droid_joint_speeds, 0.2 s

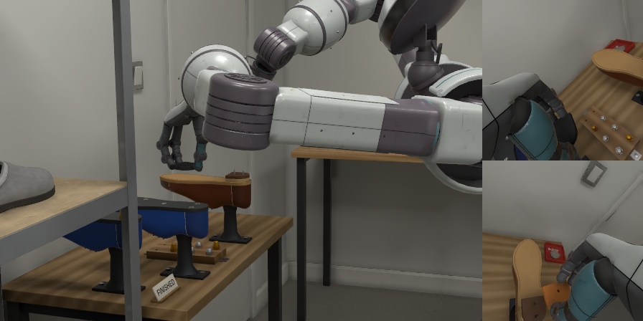R joints 19 127 24 132 82 -78 110, 594 -355 302, 3 1 -100, 66 -75 1, 38, tips 21 28 153, 30 83 155, 5 90 154. L joints 132 29 -85 110 71 -71 52, 698 -105 261, 0 -1 -100, -83 56 0, 48, tips 22 -23 153, 30 -91 155, 6 -92 154. Torso joints 328. Base. Camera 411 1650 567, 9 -98 -17, -100 -9 -1

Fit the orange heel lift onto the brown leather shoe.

[-0.19, 0.11, -0.09, 0.20, -0.11, -0.12, 0.77, 0.81, 0.000, 0.000, 0.000, 0.000, 0.000, 0.000, 0.000, 0.000, 0.000, 0.00, 0.00, 0.00, 0.00, 0.00, 0.00, 0.00, 0.72, 0.000, 0.000, 0.000, 0.000, 0.000, 0.000, 0.000, 0.000, 0.000, 0.000, 0.000, 0.000, 0.00]
